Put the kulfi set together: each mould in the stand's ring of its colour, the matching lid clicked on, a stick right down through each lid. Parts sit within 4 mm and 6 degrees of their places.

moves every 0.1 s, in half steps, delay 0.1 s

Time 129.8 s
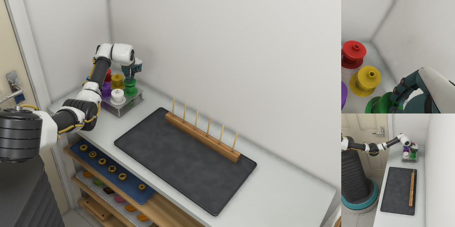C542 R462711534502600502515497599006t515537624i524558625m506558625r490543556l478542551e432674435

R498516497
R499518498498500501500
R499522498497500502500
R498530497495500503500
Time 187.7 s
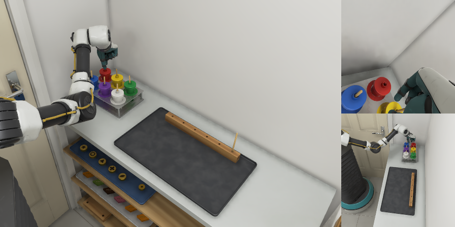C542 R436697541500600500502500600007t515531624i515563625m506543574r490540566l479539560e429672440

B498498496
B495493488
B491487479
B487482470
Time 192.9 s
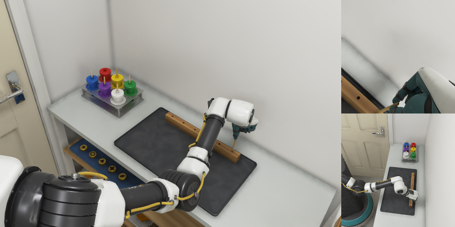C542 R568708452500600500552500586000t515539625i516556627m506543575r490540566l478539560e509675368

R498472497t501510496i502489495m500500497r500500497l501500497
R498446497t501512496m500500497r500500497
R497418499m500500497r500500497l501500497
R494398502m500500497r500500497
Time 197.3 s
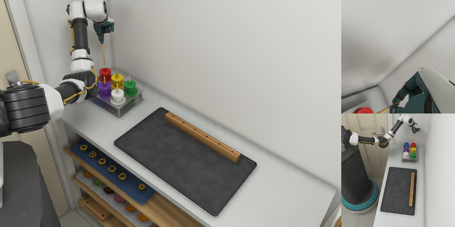C542 R432678557500600504503496600000t515540624i516555625m507545563r490542556l478541551e429668460

R500518496
R498512497
R496508498t502510497r500501499l500501500
R498508497
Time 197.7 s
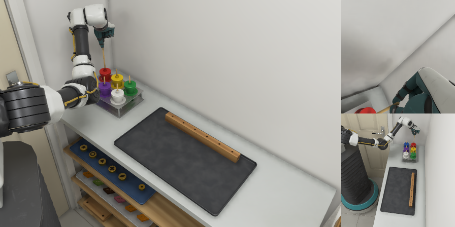C542 R432682557499600505503495600000t515540624i516555625m507545563r490542556l478541551e430670459

R500506496
R501502497
hold
hold
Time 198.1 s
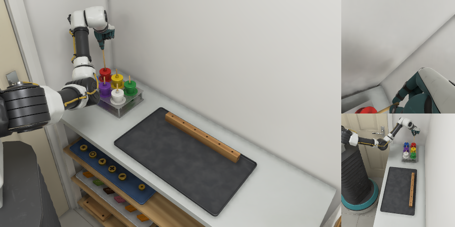C542 R432683557499600505503495600000t515539624i516555625m507545563r490543556l478542551e430671458

R498496497
hold
hold
R498496497
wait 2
R498514497
R496536498
R496558498
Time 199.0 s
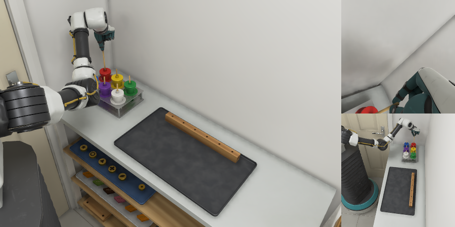C542 R431687557499600505503495600000t515539624i516555625m507545563r490543556l478542551e430672457

R499572498
R499568498
R498558497
R498540497
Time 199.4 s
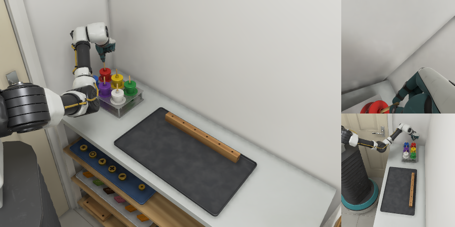C542 R431703558499600505503495600000t515539624i516555625m507545563r490543556l478542551e430677454

R498526497t501508497i501492497
R499510498t500503499i500497499
R499504498t500499500i500501500
Rt500497500i500503500
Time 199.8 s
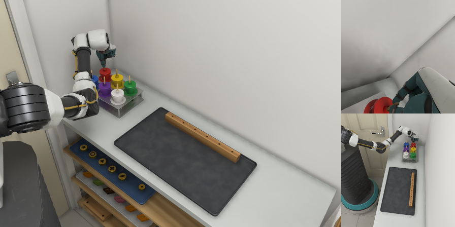C542 R431707558499600505503495600000t515539624i516556626m507545563r490543556l478542551e430679453

R498496497t500495500i499505500
Rt500492500i499507500m500499505r500499504l501498503
Rt500494500i499505500m500499504l500499503
R500492496t500496500i500503500m500499508r500498507l500499504
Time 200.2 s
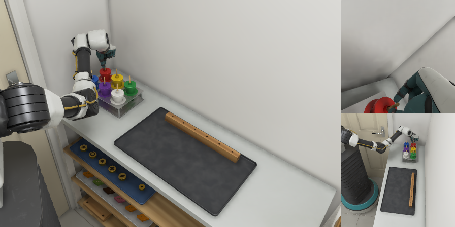C542 R431707558499600505503495600007t515532624i515562625m507544566r490542558l478541553e429679453

R501476497496500500500t500487500i500513500m500500505r500499503l500499502
R499454498490500499500i500512500l501498504
R494428494492500498500m500500502r500500502
R490410488m500500503l501499504
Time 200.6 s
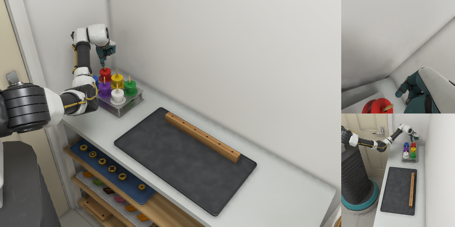C542 R431701558499600501503499600023t515521625i515573626m507544571r490541562l478539557e429676455

R481406474r500500502l501500502
R472414459r500500502
R467438455r500500502
R471462462
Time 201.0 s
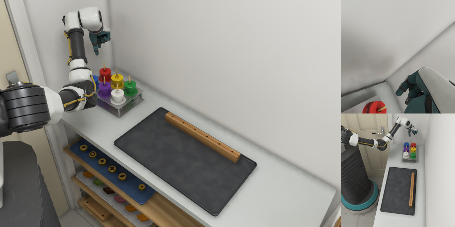C542 R426682551500600501503499600026t515519624i515575625m507544574r490541565l479539559e428674457

R481482477
R494492490
hold
hold
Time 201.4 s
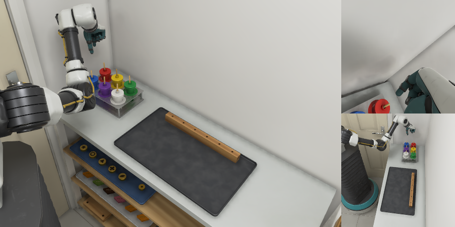C542 R423680548500600500503500600026t515518624i515575625m507544574r490541566l479539559e427675456

hold
hold
hold
hold
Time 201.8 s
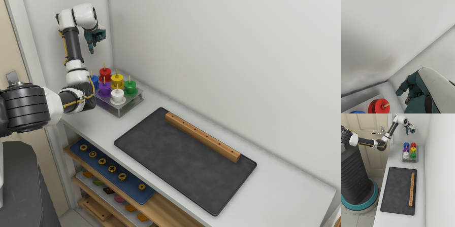C542 R424680548500600500503500600026t515518624i515575625m507544574r490541566l479539559e427674456

hold
hold
hold
hold
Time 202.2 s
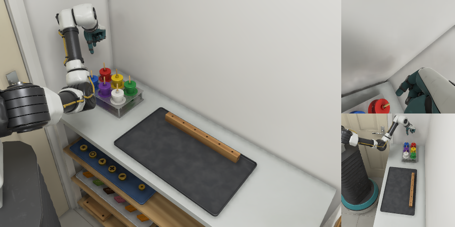C542 R424680548500600500503500600026t515518624i515575625m507544574r490541566l479539559e427674456

done
